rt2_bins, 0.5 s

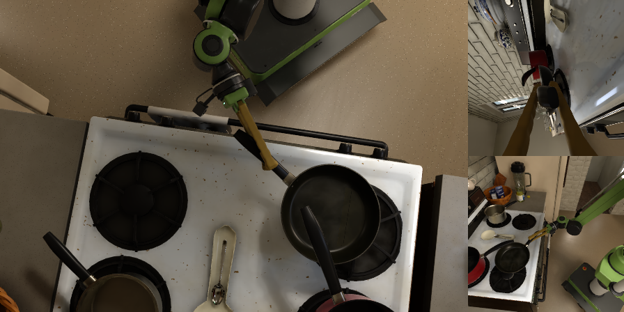R 553 481 99, 15 98 -15, 4 -16 -99, 15. Camera 680 538 1083, -8 -11 -99, -81 59 0

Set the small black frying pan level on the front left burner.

0 112 180 113 127 128 139 255
